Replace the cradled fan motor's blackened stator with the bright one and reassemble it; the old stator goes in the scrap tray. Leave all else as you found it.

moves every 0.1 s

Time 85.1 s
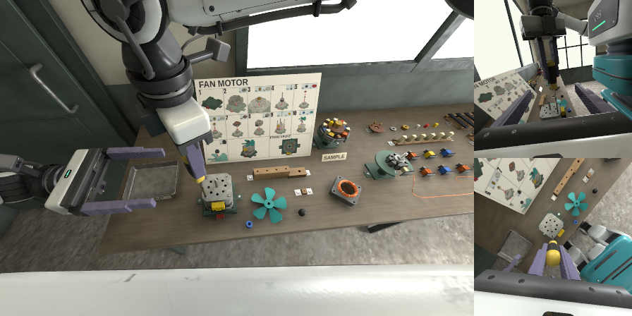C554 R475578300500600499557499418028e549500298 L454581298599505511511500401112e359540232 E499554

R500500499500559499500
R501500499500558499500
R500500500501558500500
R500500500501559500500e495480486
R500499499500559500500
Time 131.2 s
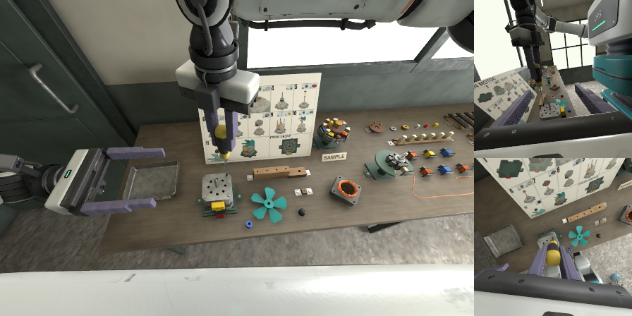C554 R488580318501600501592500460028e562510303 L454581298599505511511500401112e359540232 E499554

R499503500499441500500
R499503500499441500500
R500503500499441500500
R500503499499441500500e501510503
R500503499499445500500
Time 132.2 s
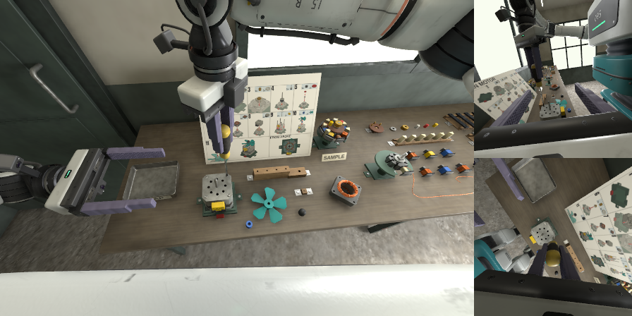C554 R488580318500600500554500584028e562517305 L454581298599505511511500401112e359540233 E499554

R500497500500513500500
R500497500500531500500
R501498500500549500500e501489497
R501499500500557500500
R501499500500558500500
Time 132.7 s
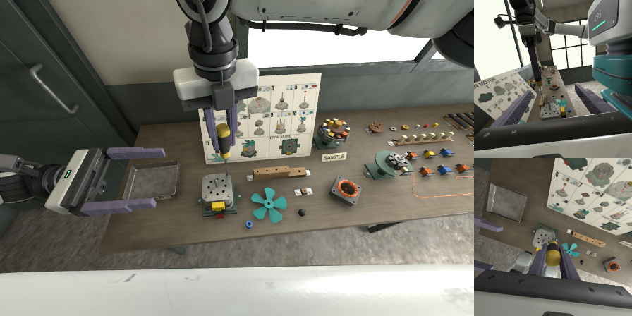C554 R488579318501600500598499521028e562513304 L454581298599505511511500401112e359540232 E499554

R500500500500559501500
R500500500500559501500e501488496
R501500500500558500500
R500500500500558500500
R500500499500559500500
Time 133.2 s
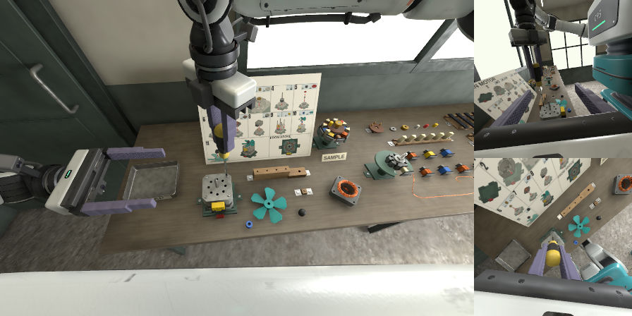C554 R488579318500600500562500421028e562508302 L454581298599505511511500401112e359540232 E499554

R500500499500559500500e498486494
R500499499500559500500
R500499499500559500500
R500500500500558500500
R499500500500558500500e495484492
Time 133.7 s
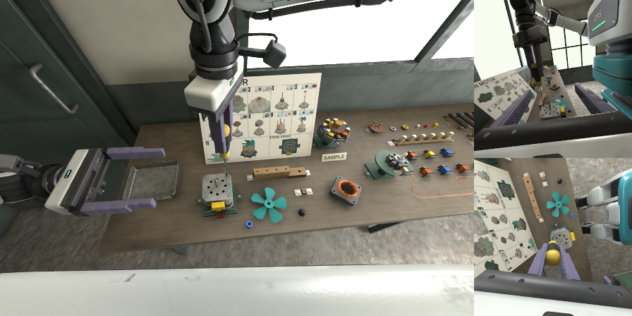C554 R488579317500600500456500410028e560501299 L454581298599505511511500401112e359540232 E499554

R499500500500559500500
R499499500501559500500
R499500500500559500500
R500500500500558500500
R499500500500558500500e490483488
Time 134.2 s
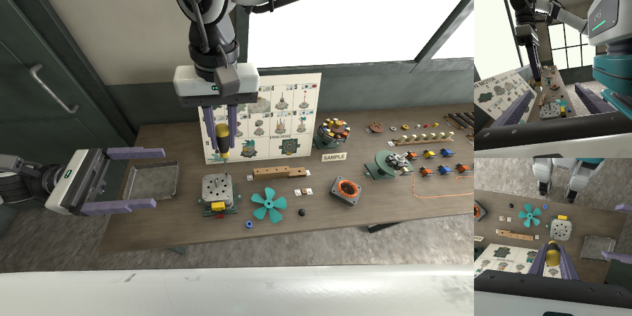C554 R488579317500600500400500500028e557492294 L454581298599505511511500401112e359540232 E499554

R499500500500557499500
R499502500500547499500
R500505500500529500500
R501505500500493500500
R500503500500460501500
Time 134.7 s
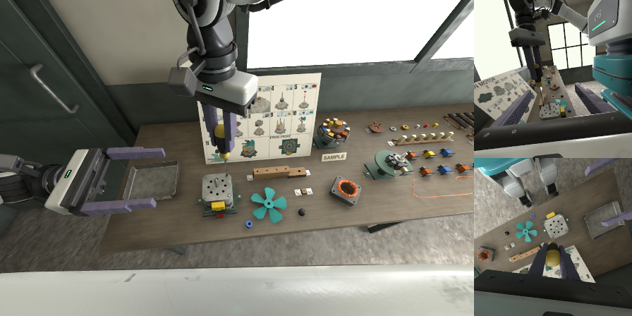C554 R488580317501600500408501539028e553488291 L454581298599505511511500401112e359540233 E499554

R500503500500445501500
R500503500500442501500
R501503501500441501500e510515510
R501503501500441501500
R500503501500441501500
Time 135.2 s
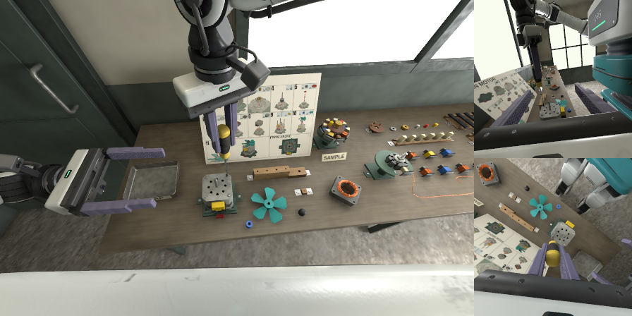C554 R488580317501600500422501437028e558495296 L454581298599505511511500401112e359540233 E499554

R500503501500441501500
R500503501499442501500
R500503501499442501500e506515507
R500503501499441501500
R499503501499441501500
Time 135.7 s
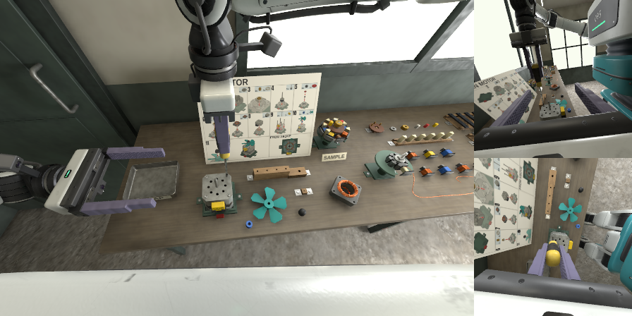C554 R489579318501600500520500402028e560503300 L454581298599505511511500401112e359540232 E499554

R499503501499442501500
R500503500499442501500e504513505
R500503500499441501500
R499503500499441501500
R499503500499442501500
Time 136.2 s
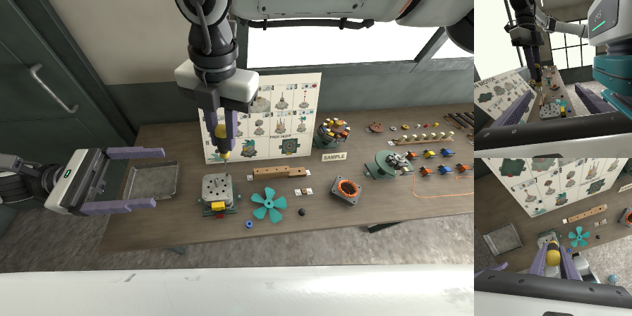C554 R488579318501600501593499462028e561510303 L454581298599505511511500401112e359540232 E499554

R499503500499442501500e502511504
R500503500499441501500
R500503500499441501500
R499503500499442500500
R499503500499446500500
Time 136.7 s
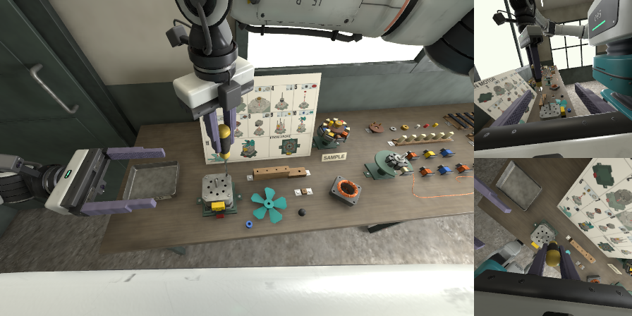C554 R488580318501600500569499572028e561515304 L454581298599505511511500401112e359540233 E499554

R500503500499465500500
hold
hold
hold
R500500500500504500500
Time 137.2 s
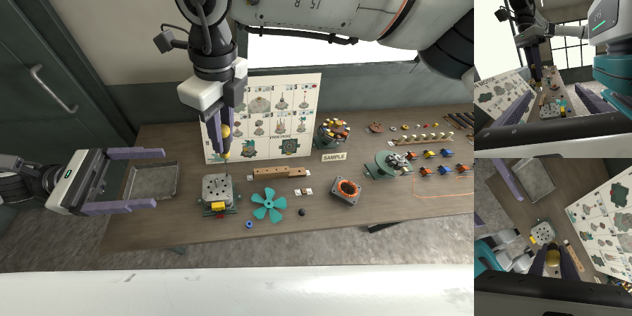C554 R488580318501600500555500584028e561517305 L454581298599505511511500401112e359540233 E499554

R500497500500512501500
R501497500500530501500e503490497
R501498500500549500500
R501499500500557500500
R500500500500558500500
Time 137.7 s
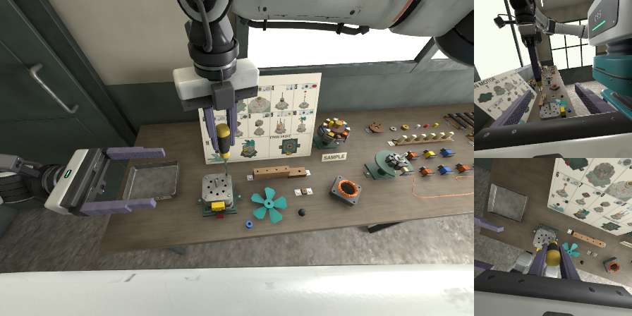C554 R488579318500600500598500522028e562513304 L454581298599505511511500401112e359540232 E499554

R501500501500559500500
R500499500500559500500
R500499500500559500500e500487495
R501500499500558500500
R501500499500558500500
